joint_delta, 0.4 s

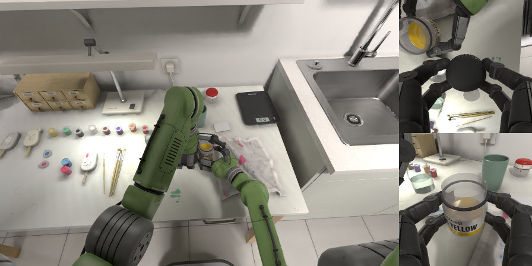R joints -4 -30 25 95 68 -37 37, 532 -54 835, 82 51 -26, 53 -85 0, 51, tips 19 -34 146, 18 33 146, -18 33 146, -18 -34 146. L joints -26 -15 85 45 117 152 129, 460 13 904, 1 0 -100, -97 23 -1, 43, tips 19 29 146, 18 -29 146, -18 -27 146, -18 28 146. Torso joints 663. Camera 106 -5 1502, 61 -3 -80, -6 -100 0

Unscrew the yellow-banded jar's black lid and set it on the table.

R555559535426394534596485t500524493i500464486m500463486r500535488 L510442395602602373440485t499476491i502535486m502533486r502466487
